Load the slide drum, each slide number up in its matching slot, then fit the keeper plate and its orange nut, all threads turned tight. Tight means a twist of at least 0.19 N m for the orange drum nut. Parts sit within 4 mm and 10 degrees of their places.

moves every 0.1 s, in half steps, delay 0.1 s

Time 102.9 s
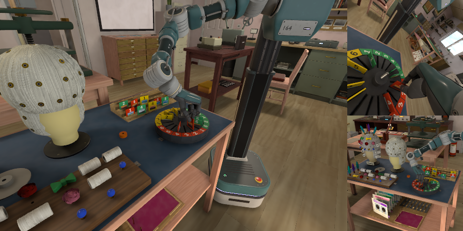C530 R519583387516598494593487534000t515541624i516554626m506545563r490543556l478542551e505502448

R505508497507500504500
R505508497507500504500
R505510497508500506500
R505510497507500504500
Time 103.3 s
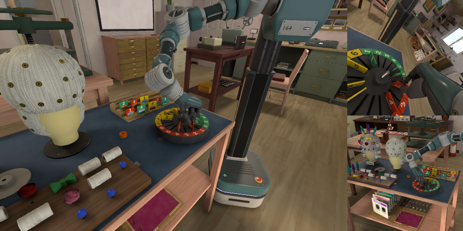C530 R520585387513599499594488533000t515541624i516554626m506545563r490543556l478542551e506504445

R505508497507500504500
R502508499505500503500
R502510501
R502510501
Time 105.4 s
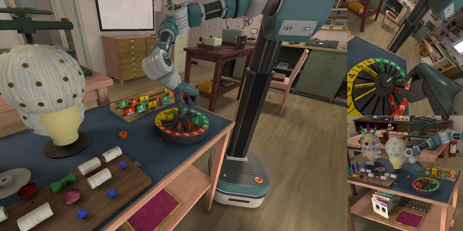C530 R509572397509599506579489561006t515532624i515562626m507544571r490541564l478540556e503497449

R431484576502436501500m500500502r500500502
R432492578501436502500m500500502l500500502
R432496578500436500500r500499501
R432500578502436501500r500499501l501499502
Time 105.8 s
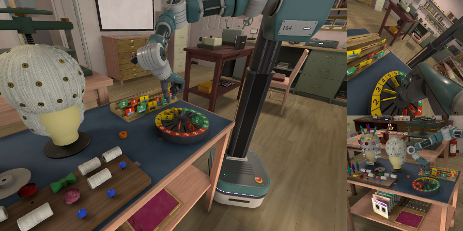C530 R495570411505599509548490587006t515532624i515562626m507544573r490541565l478540558e502491455

R431502576501436502500
R431508576501438502500
R433510576501438502500
R435514575501438502500
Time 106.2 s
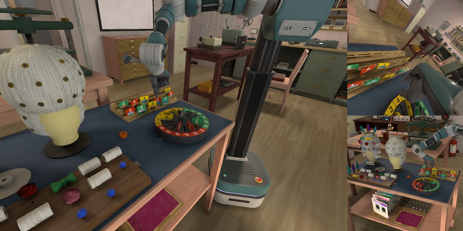C530 R480571427500599511504489599006t515532624i515562626m507544574r490540566l479539560e501483464

R436518573500440500500
R444522562500448500500
R457524550501458502500
R473524532501474502500
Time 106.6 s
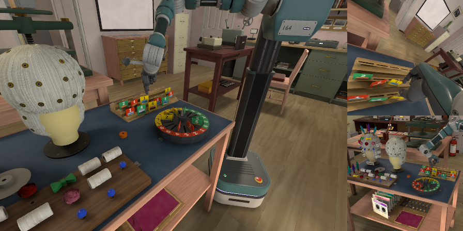C530 R466575441496599510464489593006t515532624i515562626m507544574r490540566l479539560e501476471

R488520518500486500500
R498512507
R501502502
hold
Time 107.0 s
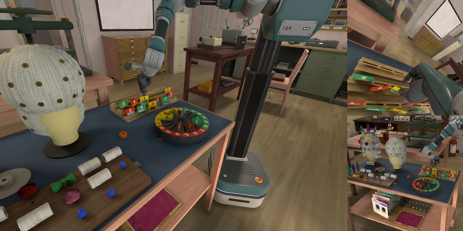C530 R463579445495599510455489589006t515532624i515562626m507544574r490540566l479539560e501476471

hold
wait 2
R502506499
R502514499
R502522501
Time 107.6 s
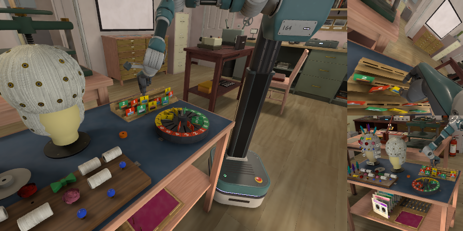C530 R463580445495599510455489589006t515532624i515562626m507544574r490540566l479539560e501477470

R502526501
R502522501
R502512501499500502500t500503500i500495500
R504506501t500505500i501493500
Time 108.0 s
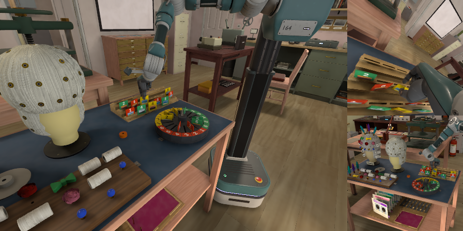C530 R463585445495599510455489589006t515532624i515562626m507544574r490540566l479539560e501480469

R502502501500500500500t500505500i501493500
Rt500505500i501492499
R502500499t500505500
Rt500505500
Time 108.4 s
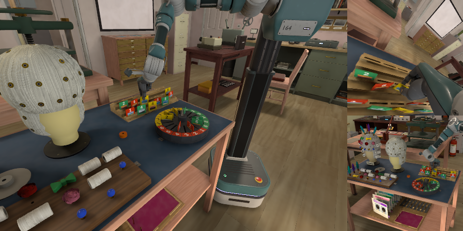C530 R463586445495599509455489589000t515537625i516554626m507544574r490540566l479539560e501480468

Rt501503499i501496499
R502496501t501506497i501492497m500500499r500500498l500501498
R502488501t501510496i502487495m500500497r500500497l501500497
R502474499t501511496
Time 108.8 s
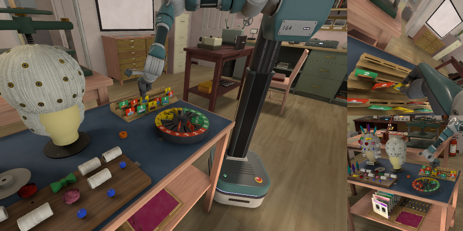C530 R463585444495599509455489589000t515538624i517552626m507544573r490540565l479539559e501480469

R508456492t501512496m500500497r500500497l501500497
R517440479499504502500m500500497r500500497
R537434451497510503500m500500497l500500498
R554438424497516505500m500500497r500500497l500500498
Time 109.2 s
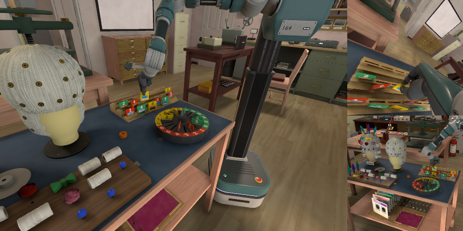C530 R466575441494599509457489590000t515539624i517551625m507544569r491540562l479539555e501475471

R566450406497518505500
R572462396498520507500m500500497r500500497l500501498
R575476393498520507500
R577490391498520507500
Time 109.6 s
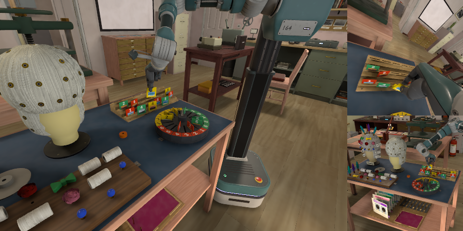C530 R479565421490599508470490595000t515539624i517551625m507544566r491540559l479540553e501484463

R574510396496520507500m500501497r499501498l500501498e510566413
R568528406495518505500e517562415
R549546433497512505500e520554433
R530562465501508502500r500502499l500501499
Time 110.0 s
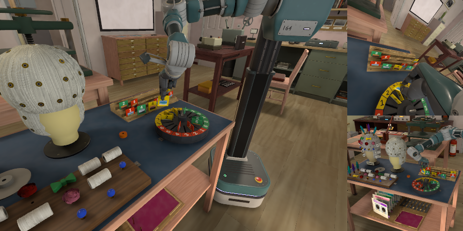C530 R494569400487599507483491598000t515539624i517551625m507545563r490541557l478541551e504498446

R513552486
R506536498498500501500
R503516503
R502504501
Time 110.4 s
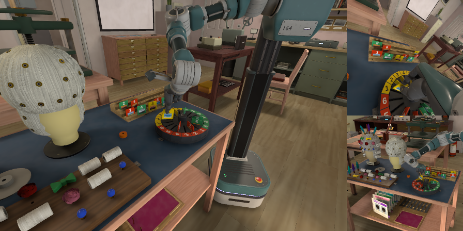C530 R496579397486599507486491599000t515539624i517551625m507545563r490542556l478542551e506503442

hold
hold
R501498502
hold
hold
